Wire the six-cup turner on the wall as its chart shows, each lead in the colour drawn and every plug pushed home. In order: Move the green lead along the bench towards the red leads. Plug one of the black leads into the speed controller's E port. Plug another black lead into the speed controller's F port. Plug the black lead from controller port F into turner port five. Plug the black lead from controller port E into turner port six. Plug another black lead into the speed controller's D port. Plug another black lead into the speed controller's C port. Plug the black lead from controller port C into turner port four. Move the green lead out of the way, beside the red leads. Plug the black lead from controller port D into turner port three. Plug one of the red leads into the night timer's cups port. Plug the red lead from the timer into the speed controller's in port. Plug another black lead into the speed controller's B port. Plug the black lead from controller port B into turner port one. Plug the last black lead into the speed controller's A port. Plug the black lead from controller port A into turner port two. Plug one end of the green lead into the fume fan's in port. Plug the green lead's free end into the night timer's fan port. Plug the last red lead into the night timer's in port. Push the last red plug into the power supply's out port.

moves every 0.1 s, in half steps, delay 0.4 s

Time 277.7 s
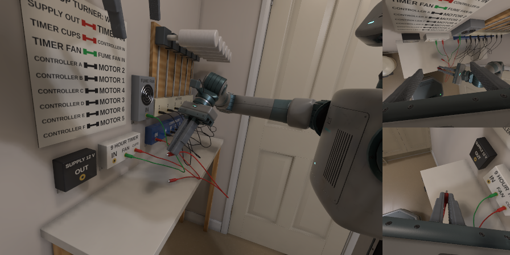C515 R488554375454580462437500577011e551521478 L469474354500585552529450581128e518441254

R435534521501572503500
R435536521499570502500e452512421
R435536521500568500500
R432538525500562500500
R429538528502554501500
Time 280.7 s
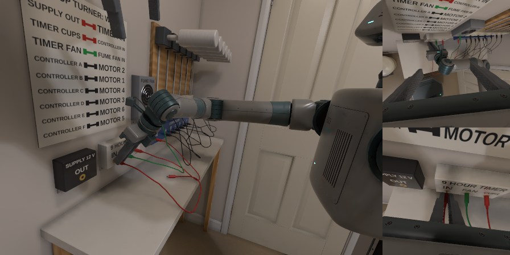C515 R444572387444581521535500594011e528526444 L469474354500585552529450581128e518441254

R504496499502500507500
R507496498
hold
R506496500
hold
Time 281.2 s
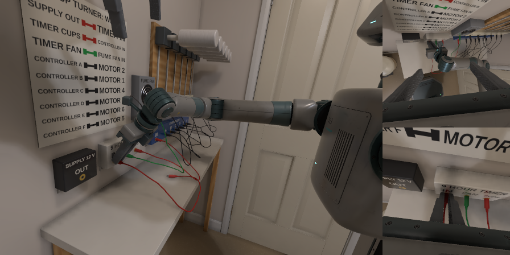C515 R443572387445581520535500594011e528526443 L470474354500585552529450581128e518441254

hold
hold
R504496499
R502496501500500500512
hold
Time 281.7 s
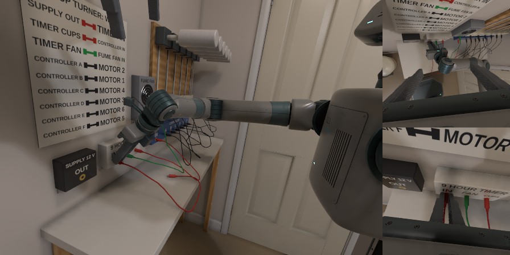C515 R443572387444580521535500594011e528526444 L469474354500585552529450581128e518441254

hold
hold
R506496500
R531476492
R557454482500498500500
R581442476500486500500
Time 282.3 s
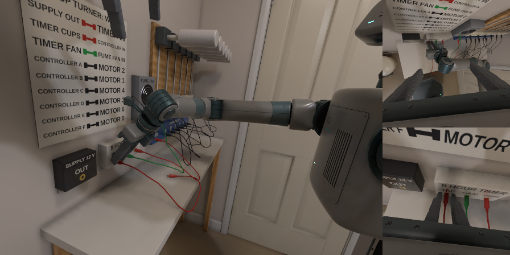C515 R443571387444580521535500594023e528526444 L469474354500585552529450581128e518441253

R588448478500472500500
R581468486500454500500
R568488494500440500500
R559506500501432498500
R555512500501430498500e560510594
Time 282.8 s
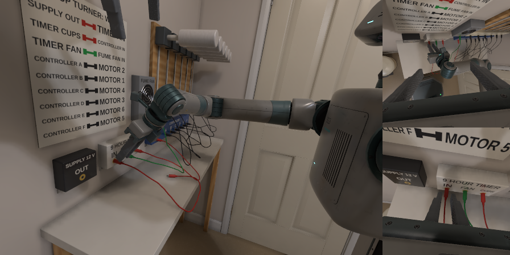C515 R450566385443580520533500594023e529524446 L469474354500585552529450581128e518441254

R555512500500428500500
R555512500498428499500
R557510501498428499500
R557512501498428499500
R557512501498430499500
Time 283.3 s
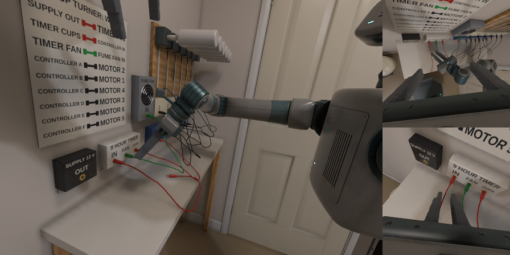C515 R464563383440580496493500600023e538524462 L469474354500585552529450581128e518441254

R556514503500430500500
R556534509500436500500
R552556516500442500500e549536536
R541580523498462499500e548546532
R529590532498480499500
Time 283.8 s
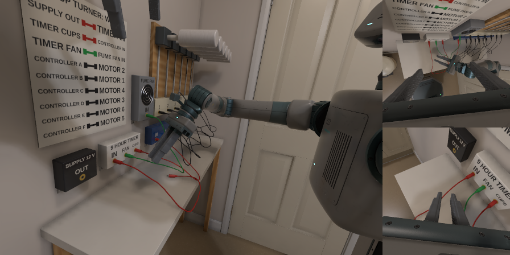C515 R475566383450580467444500583023e551527478 L469474354500585552529450581128e518442254

R519584543
R512566555500502500500
R512550562500506500500
R513542566500508500500
R514534569500510500500
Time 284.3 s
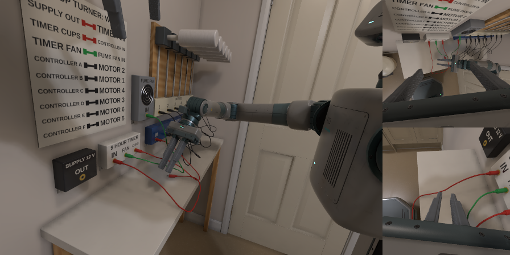C515 R485578386465580451419500558023e561534486 L469474354500585552529450581128e518441254

R515530571502510501518
R518520574502512501500
R521514573500512500500
R520506564500512500500
R517504553500510500500e539490520
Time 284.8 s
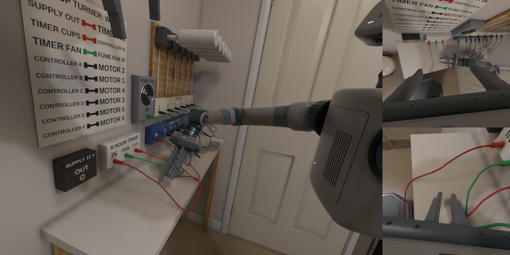C515 R487590399463579452421500561023e572540492 L469474354500585552529450581128e518441254

R511500534
hold
hold
hold
hold
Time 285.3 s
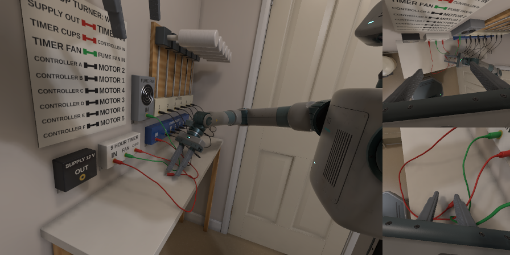C515 R490593413459580455426500567041e583540498 L469474354500585552529450581128e518441254

hold
hold
hold
hold
hold
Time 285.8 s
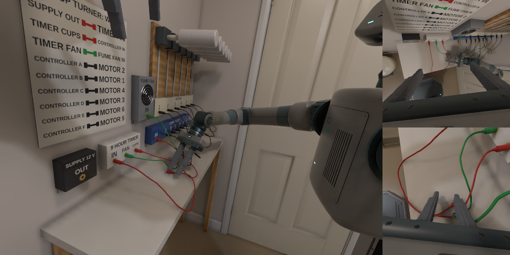C515 R491593416459580456427500568041e585539499 L469474354500585552529450581128e518441254

hold
hold
hold
hold
hold
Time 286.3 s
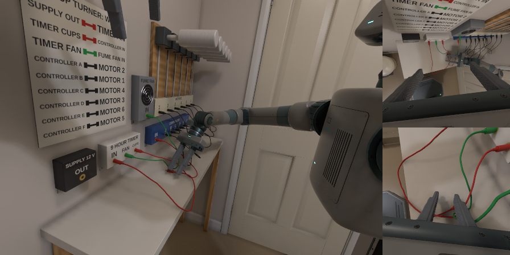C515 R491593416459580456427500568041e585539499 L469474354500585552529450581128e518441254

R495494477500500500483
R489486454
R488476428500494500500
R493468413500488500500
R513462409500476500500
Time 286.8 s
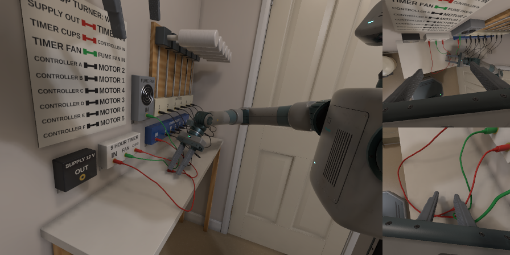C515 R491593416459580456427500568041e585539499 L469474354500585552529450581128e518441254

R533458412500468500500
R548456419500462500500
R553456423500460500500
R547460434500464500500
R538466446500470500500e471484485
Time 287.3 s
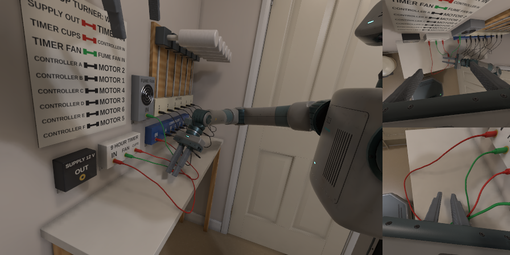C515 R490589402462580453423500563024e575539494 L469474354500585552529450581128e518441254

R525478464500480500500e480486491
hold
hold
hold
hold
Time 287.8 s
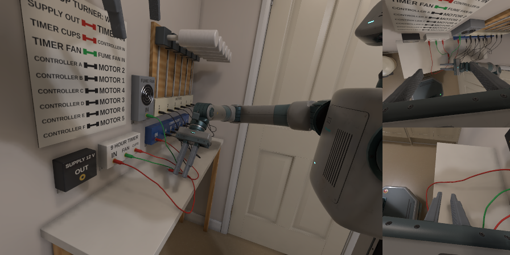C515 R499581387475580445409500541024e568536490 L469474354500585552529450581128e518441254

R506498502500514500497
R509500505503530499497
R514502507506548496500
R518502509508560496500
R518502509506566494500
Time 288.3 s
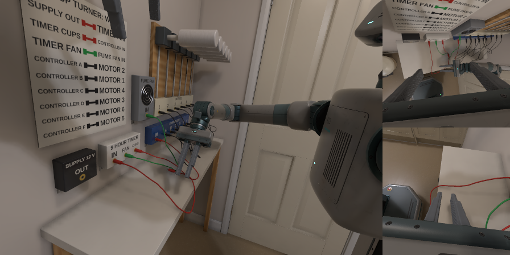C515 R500579385477580444407500537024e566535490 L469474354500585552529450581128e518441254

R517500510506570494500
R517500512505570493500
R519500513505572493500
R521500514505572493500e447502458
R521500514505572493500e440500449
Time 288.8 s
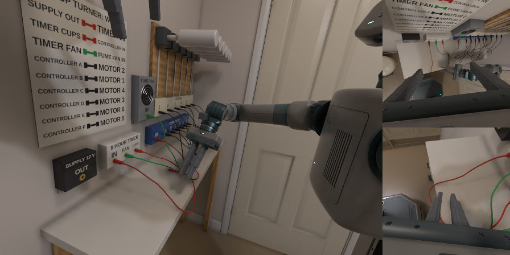C515 R503580386462583459427500569021e567534490 L469474354500585552529450581128e518441254

R521502514503570491500e439500444
R522504514503570491500e440506442
R521510518501570492500e447504445
R523514519502572494500e446484449
R524518523501572496500e450460455
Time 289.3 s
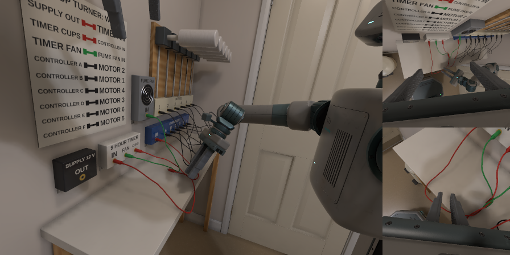C515 R507581389451586485471500596021e558535483 L469474354500585552529450581128e518441254

R524520523501572498500e452446455
R523522525501570498500e458442457
R524522523501570498500e460442458
R524520523499568497500e466444458
R522518521498562499500e472444465
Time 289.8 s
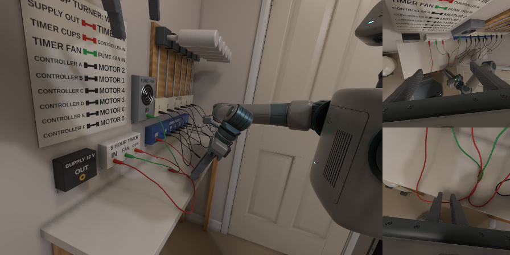C515 R511584393454588510522500598021e546533471 L469474354500585552529450581128e518441254

R520516520498554499500e478448471
R517514517500544500500e483456477
R513508511501528498500e490472481
R507502505e494484492
R504500501
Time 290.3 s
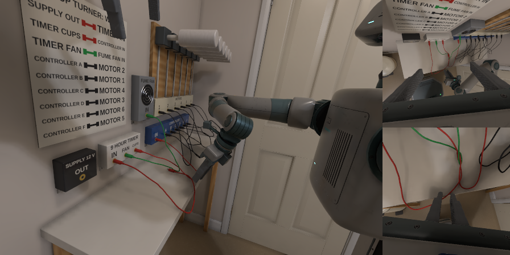C515 R515588398465589529565501576021e538521463 L469474354500585552529450581128e518441254

R502498501500502500500
hold
hold
hold
hold
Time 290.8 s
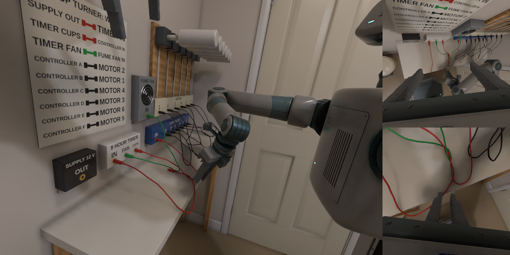C515 R517590399471589535576500565021e536515459 L469474354500585552529450581128e518441254

R504500501
hold
R503500503
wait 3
R490508517e510486519
R476518532498500499500e517474523
R469530538e521484531
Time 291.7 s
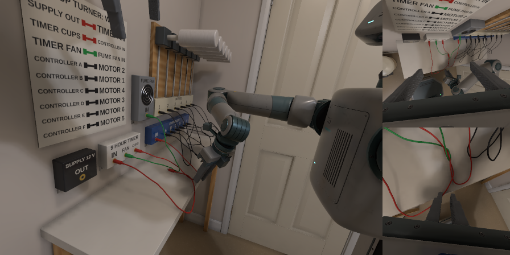C515 R517590400471589535577500564021e536515459 L469474354500585552529450581128e518441254

R473536533e518502528
R484538522e511520517
R494532511e504520506
R501520504
hold
R502502501
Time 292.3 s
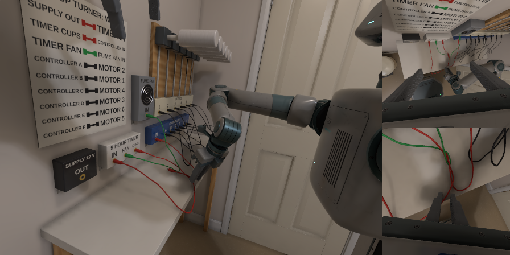C515 R512594405471589535577500564021e538513463 L469474354500585552529450581128e518441254

R502502501500500500479
hold
hold
hold
hold
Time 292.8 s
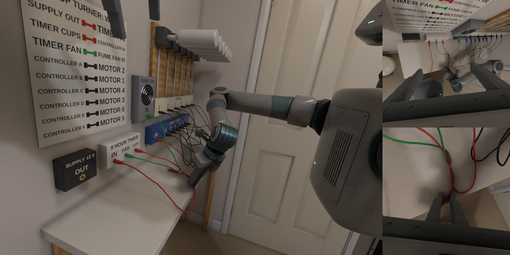C515 R511599406471589534577500564021e539515464 L469474354500585552529450581128e518441254

hold
R507494492498496499500
R516484480498492499500
R529476461496486499500
R537472443495482496500
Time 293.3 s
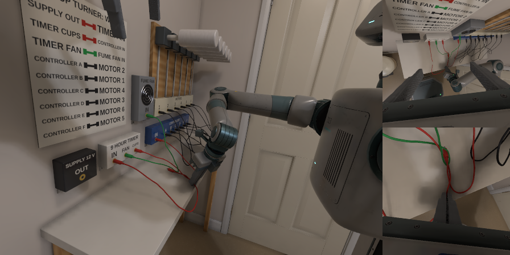C515 R511599406471589535577500564003e539515464 L469474354500585552529450581128e518441254

R544474429494478494500
R547476421494474494500
R544476418496470494500e470488447
R538472418497468497500e470482442
R523466423499464497500e474470448
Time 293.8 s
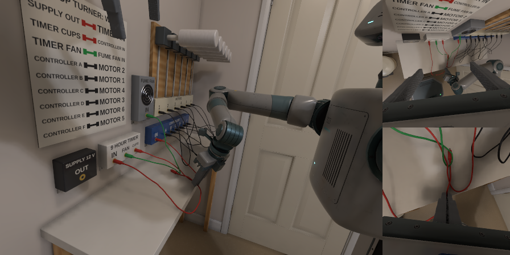C515 R515596401470590531572501569002e537514462 L469474354500585552529450581128e518441254

R506460430500460500500
R492456440501456503500
R483452445502456507500
R480452448501456509500
R478452450501456509500
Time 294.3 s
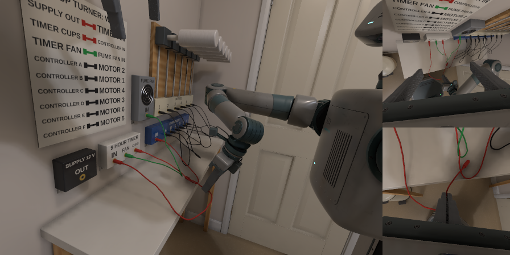C515 R523590384467592522556500583003e531511451 L469474354500585552529450581128e518442254

R479454452501458509500e502464494
R481458457502462507500e503464497
R484462462500468506500e505470498
R488468468500474506500
R492478480499482504500
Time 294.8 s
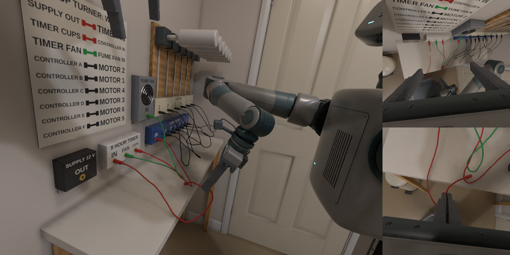C515 R519580371458590510524500597003e529501444 L469474354500585552529450581128e518441254

hold
R501496498
hold
hold
hold
